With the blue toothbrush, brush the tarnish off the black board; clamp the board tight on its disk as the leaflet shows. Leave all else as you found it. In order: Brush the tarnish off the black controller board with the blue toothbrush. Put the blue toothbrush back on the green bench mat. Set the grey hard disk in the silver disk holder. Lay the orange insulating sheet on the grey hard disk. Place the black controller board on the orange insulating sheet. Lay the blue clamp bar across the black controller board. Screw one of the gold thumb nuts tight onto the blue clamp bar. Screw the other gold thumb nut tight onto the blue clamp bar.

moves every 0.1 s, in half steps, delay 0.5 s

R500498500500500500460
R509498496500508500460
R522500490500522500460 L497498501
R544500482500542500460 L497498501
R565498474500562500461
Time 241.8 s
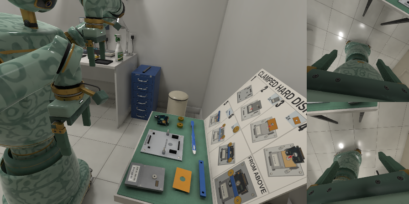C527 R455575336500600500495500400110e424533272 L447543417501600499496499400110e452490489

R580500469500574500500
R587500466500580500500
R589498466499582497500
R589498466499584497500
R589500466499584497500
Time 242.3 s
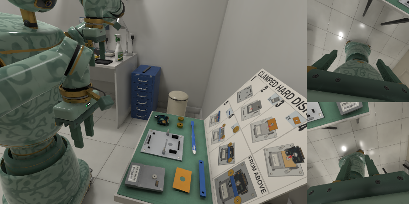C527 R462575333499600500472500404029e425533273 L447543417501600499496499400110e452490490

R590500464499584497500
R585500465499580497500
R577498470501574498500
R561498477498556499500
R540498485498536499500
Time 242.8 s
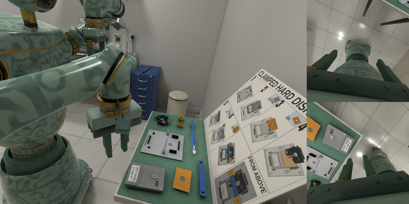C527 R486576324499600500413499451030e431531277 L447543417501600499496499400110e452490490

R521498492499520497500
hold
hold
hold
hold
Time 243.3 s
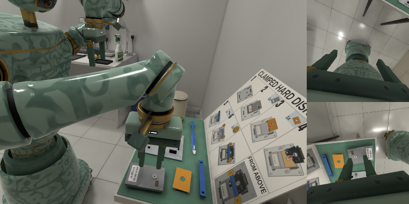C527 R506576316499600500401499513030e441528284 L447543417501600499496499400110e452490489

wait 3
R497498501
B502502500
B504506500
B506510500
R501498503 B509514500
B512518500
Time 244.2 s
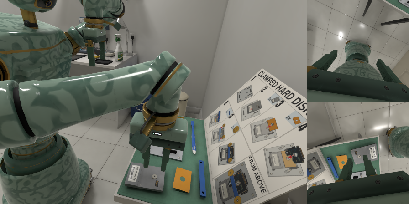C527 R508576315500600500402500518030e442527285 L447543417501600499496499400110e452490490

B514521500
B515523500
B517526500
B519528500
B520530500
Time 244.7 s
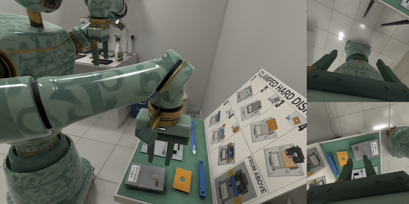C527 R511576320500600500402500518030e445527289 L450542422501600499496499400110e454490493

B521531500
B521531500
B521531500
B521531500
B520531500
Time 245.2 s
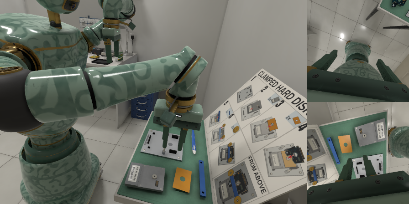C527 R521576334500600500402500518030e454527302 L460543436501600499496499400110e464490506

B519530500
B518527500
B517524500
B515522500
B512519500
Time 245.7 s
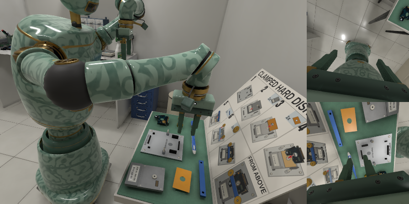C527 R533576350500600500402500518030e467527319 L473543452501600499496499400110e476490523

B510516500
B508512500
B506508500
hold
hold
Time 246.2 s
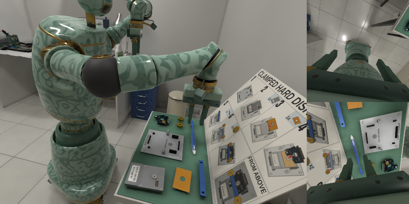C527 R543576364500600500402500518030e477527333 L483543466501600499496499400110e486490537

hold
hold
hold
R498516499500500500504
R498536499
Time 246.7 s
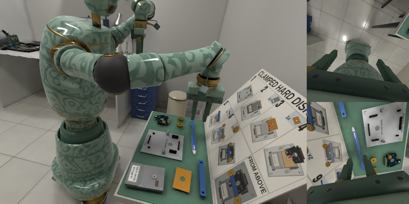C527 R547576368500600500402500518030e481527338 L486543470501600499496499400110e491490542

R498556499
R498566496
R498560496
R498548499500498500500
R497538501
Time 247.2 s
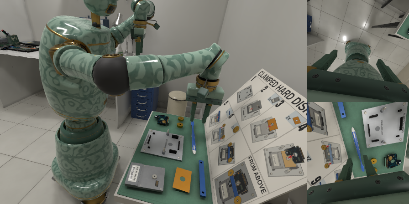C527 R546578368500600500402500518034e481528338 L486543470501600499496499400110e490490542

R498530499
R500514500
R500504500
hold
hold
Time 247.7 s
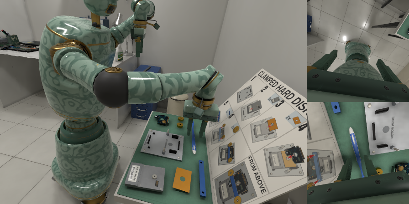C527 R546594367500600500401500517034e481535337 L486543470501600499496499400110e490490542

R497498501500500500466
hold
hold
R500498500
hold
hold
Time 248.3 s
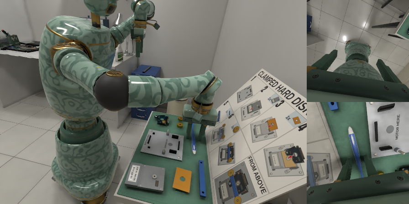C527 R546597367500600500401500517034e481538337 L486543470501600499496499400110e490490542

R498476499
R496454502500498500500
R491450515500482500500
R485458528498460499500
R485474533498436499500
R485488533499420502500
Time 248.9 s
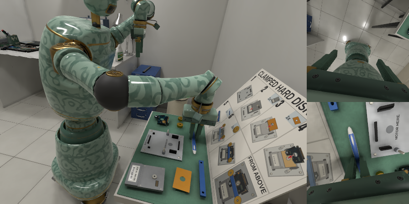C527 R546596367500600500401500517011e481538337 L486543470501600499496499400110e490490542

R481498535499414502500
R479498539500412500500
R478500540500412500500
R479502541500414500500
R478502543502412501500
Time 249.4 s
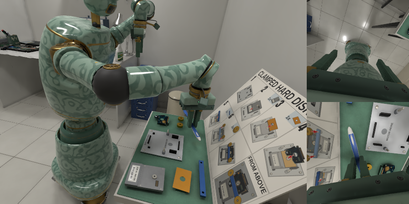C527 R543586373501600499402500480011e481534337 L486543470501600499496499400110e490490542

R478500543500412500500
R477500542500412500500
R477500542500412500500
R478502543500412500500e510526514
R478502543500412500500e513528517
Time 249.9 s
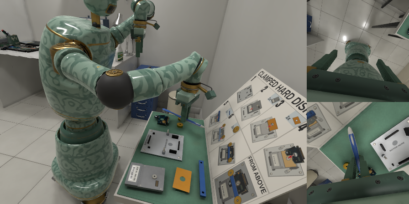C527 R538586384501600499448500414011e482537338 L486543470501600499496499400110e490490542

R479502541500412500500
R479500541500414500500
R477502542500414500500
R477502542500414500500
R481502535500426500500e512526522
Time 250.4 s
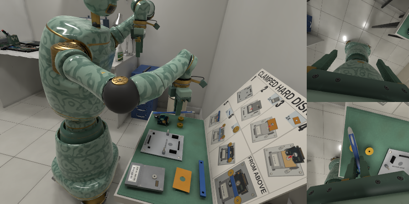C527 R532587395501600500529500404011e484542341 L486543470501600499496499400110e490490542

R486500527500442500500
R491500515500466500500
hold
R499498502
R500498500500500500500
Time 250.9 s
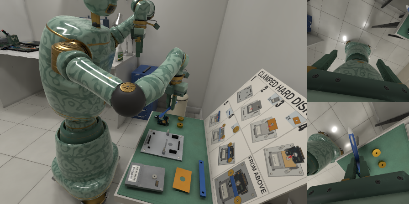C527 R526588407500600501590500456011e488548346 L486543470501600499496499400110e490490542

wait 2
R499510509
R501520517
R503522518
R502518513503500499500
R499516506
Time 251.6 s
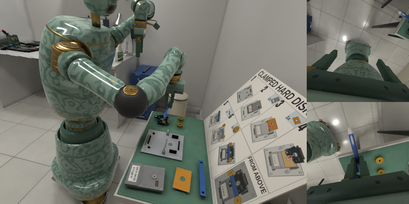C527 R525588410500600501597500476011e489550349 L486543470501600499496499400110e490490542

R498512496504500498500
R496506476504500498500
R493502463
R500502493503500499500
R507502528
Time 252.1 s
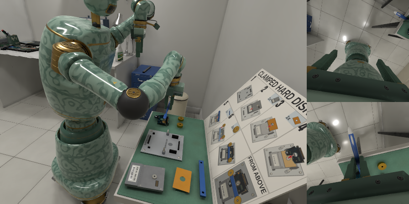C527 R526592413500600501597500476011e490554351 L486543470501600499496499400110e490490542

R501500510503500499500
R491498476e479510477
R494498491504500500500
R500500526
R498502511
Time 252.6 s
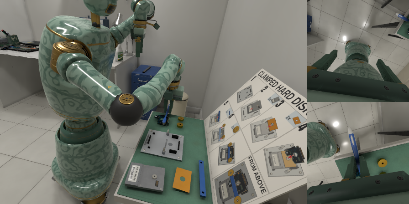C527 R525594409501600504597500476011e487556348 L485543470501600499496499400110e490490542

R491500476503500499500
R495500492504500498500
R506500525
R504500509503500499500
R497500475
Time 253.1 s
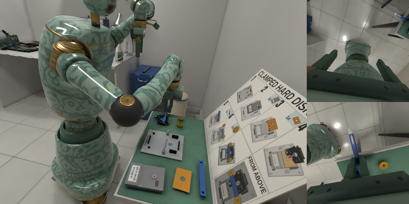C527 R525594411501600506597501476011e487557349 L485543470501600499496499400110e490490542

R501498491
R507500523503500499500e513510520
R502500508
R494500475503500499500
R496498491
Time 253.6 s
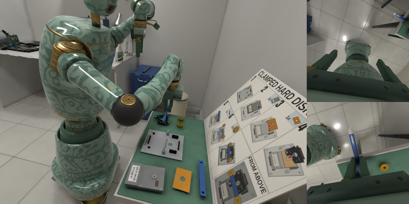C527 R525594411501600507597500476011e487557348 L486543470501600499496499400110e490490542

R503500525503500499500
R498500511
R490500478503500499500
R494498494
R503500525503500499500
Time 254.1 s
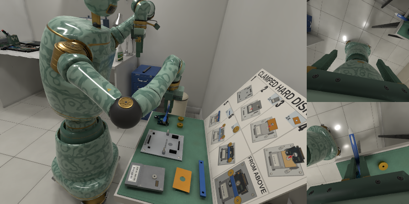C527 R525594409502600509597500476011e485559346 L486543470501600499496499400110e490490542

R501500510
R494500475503500499500
R498498492e491510495
R506500525503500499500
R505500508
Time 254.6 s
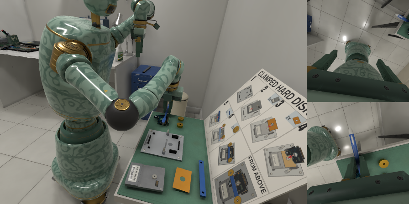C527 R524594409502599511597500476011e484559346 L485542470501600499496499400110e490490542

R497500475503500499500
R500498493
R506500525503500499500
R502500508
R491500476503500499500
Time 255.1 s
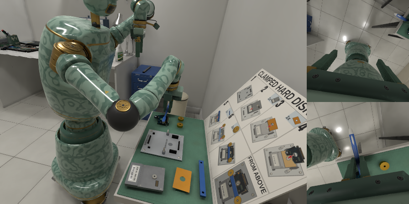C527 R525594411503599512597500476011e485560347 L485543470501600499496499400110e490490542

R493498493
R503496530503500499500
R508484521500500500500
R508470486497500501500
R513470452e492482483
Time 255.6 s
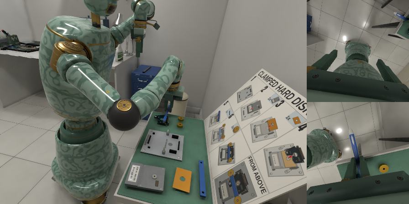C527 R525594411503599514597500476011e484560346 L486543470501600499496499400110e490490542

R524480435e481492477
R524490442e482496480
R516496458498500499500
R506498478
R502498492
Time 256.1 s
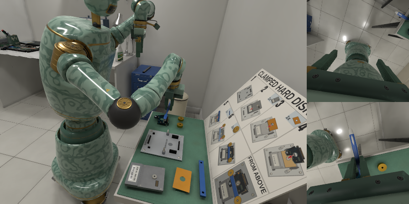C527 R526591411503599514597500476011e485558346 L486543470501600499496499400110e490490542

hold
hold
hold
R506498490500534500500
R514498478500570500500
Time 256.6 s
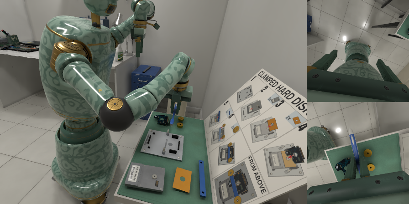C527 R531588398503599514597500476011e481556341 L486543470501600499496499400110e490490542

R515496472500582500500
R516496470500586500500e490486486
R516496470501586498500
R516498470501586498500
R516498470500586500500
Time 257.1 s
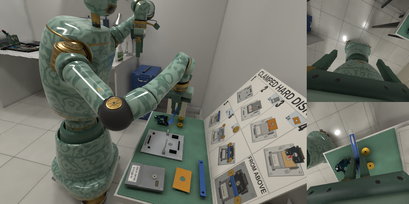C527 R532588396505599513591500459011e481556341 L486543470501600499496499400110e490490542

R515496467500586500500
R514496469500586500500
R514496469500586500500
R513496471498586499500
R512496470498586499500
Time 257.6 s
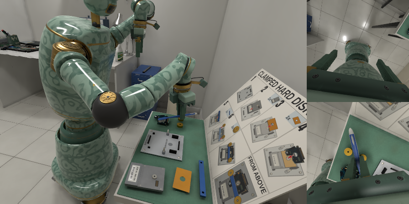C527 R537588388514599505533500405011e478551337 L486543470501600499496499400110e490490542

R512496470500586500500e510484506
R512496470500586500500
R511498471498588499500
R511496471498586499500
R509500475498586499500
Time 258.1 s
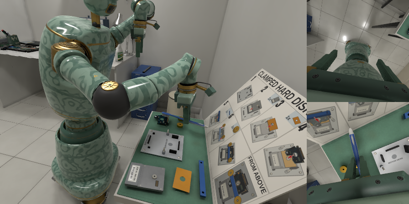C527 R541587379513599492453499412011e480544337 L486543470501600499496499400110e490490542

R507504476498582499500
R507518481500564500500e508484510
R507532485500542500500e506480509
R504534490501520498500e503488502
R500530496501506498500
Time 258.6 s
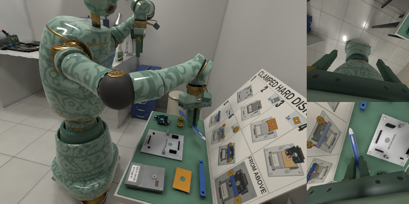C527 R544586371503599484403499474011e483538339 L486543470501600499496499400110e490490542

R500524500
R499516502
R497508501
R497502501
hold
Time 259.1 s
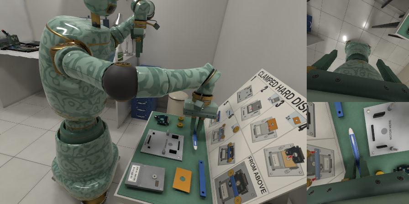C527 R546594367496599484402499518011e485533342 L486543470501600499496499400110e490490542

hold
R500500500500500500523
hold
hold
hold
R500496500
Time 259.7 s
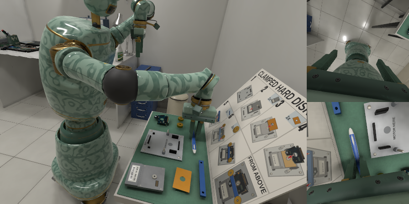C527 R546597367497599484402500517011e485535341 L486543470501600499496499400110e490490542

R500486500
R497468498
R493452496
R485454486500490500540e484468488
R470466472502470504540e467484470
R455480458504452505537e448502454
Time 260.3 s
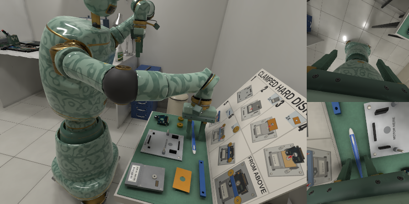C527 R546597367497599484402500517034e485535341 L486543470501600499496499400110e490490542

R445492448505444503500
R442496445507442504500
R440498444506442506500
R439500443504440505500
R439500443504440505500
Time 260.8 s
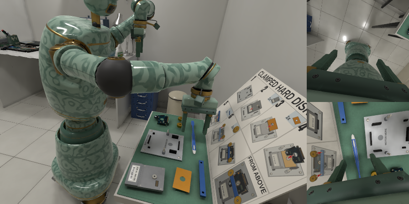C527 R543587364498599484400499507074e481530338 L486543470501600499496499400110e490490542

R439498443506442506500
R440498444506442506500
R440500444504440505500
R440500444504440505500
R440500444506442506500
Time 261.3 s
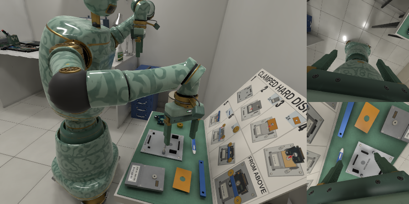C527 R527586349502599489411496454088e461534324 L486543470501600499496499400110e490490542

R442498445506444506500
R452498456504452505500
R467498470502466501500
R482500484502482501500
hold
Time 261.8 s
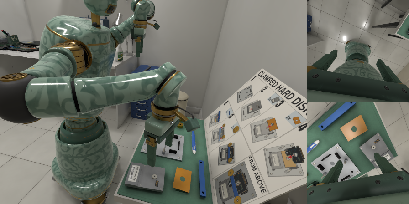C527 R511586333502600495450496413088e440536317 L486543470501600499496499400110e490490542

R498500499
hold
hold
R497518501
R497536501
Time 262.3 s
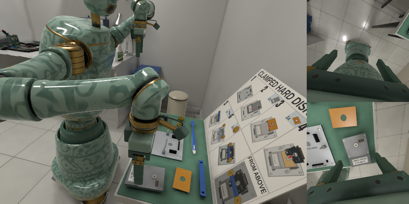C527 R500586323500600499486499401088e428535316 L486543470501600499496499400110e490490542

R498540499
R498534499
R498520499
hold
hold
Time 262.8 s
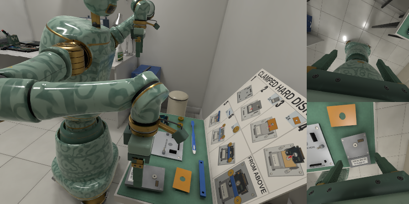C527 R499589323499600499486499401088e428536316 L486543470501600499496499400110e490490542

R499500502500500500460
R499500502500500500460
R500498500500500500460
R500498500500500500490
R500498500498500499490
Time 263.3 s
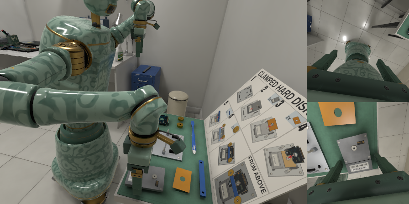C527 R499595323499600499486499401088e428536316 L486543470501600499496499400110e490490542

R499498502498500499490
hold
hold
hold
R498498499
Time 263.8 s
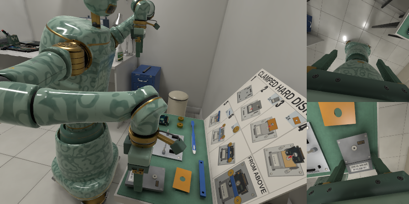C527 R499595323499600499486499401069e428536316 L486543470501600499496499400110e490490542

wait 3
R500476504
R503454514
R518456544500502500500
R532470578500504500500
R537486596500506500500
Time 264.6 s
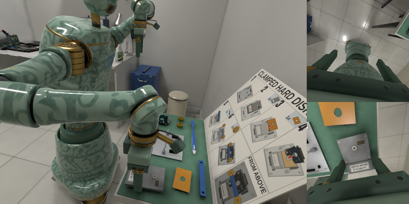C527 R499595323499600499486499401069e428536316 L486543470501600499496499400110e490490542

R538496599502506501500
R537500596502506501500e573496512
R534498587500506500500
R526496565501504498500
R516500543
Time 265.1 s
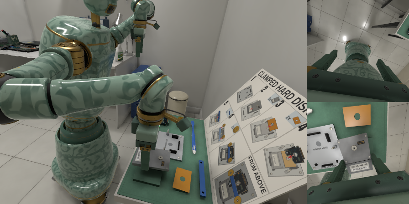C527 R504586335500600498483498401069e433536317 L486543470501600499496499400110e490490542

R506500520
R501498506500502500500
hold
hold
hold
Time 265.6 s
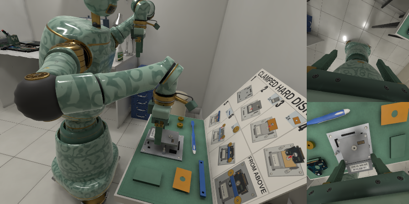C527 R513586357499600499479499402069e451535320 L486543470501600499496499400110e490490542

R499502502
R501508503
R502520501
R500530500
R497530501
R498524499
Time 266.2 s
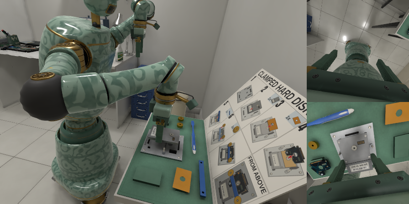C527 R514586358499600499478499403069e453535321 L486543470501600499496499400110e490490542

R500516500
R499510502
R500506500
R498502499
hold
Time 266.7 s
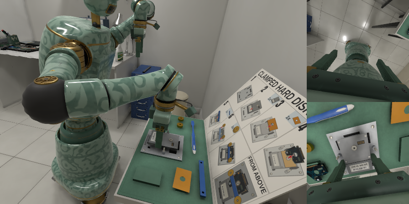C527 R514593359499600499478499403069e453537321 L486543470501600499496499400110e490490542

hold
R500502500500500500511
hold
hold
hold
R497496501
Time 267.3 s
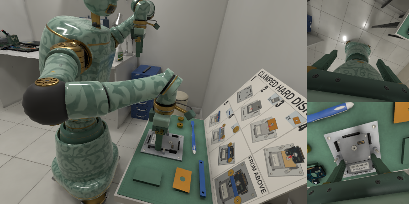C527 R514595359499600499478499403069e453538321 L486543470501600499496499400110e490490542

R497488501
R500476500
R500464500
R501460494500500500504
R505464480501500503500
R515472457503502511500
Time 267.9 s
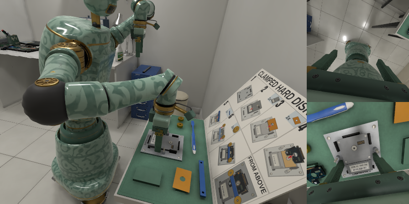C527 R514595359499600499478499402080e453538321 L486543470501600499496499400110e490490542

R521484431505504519500
R526496415506506525500
R528502409508506526500
R528502412506506525500
R526502415505506522500
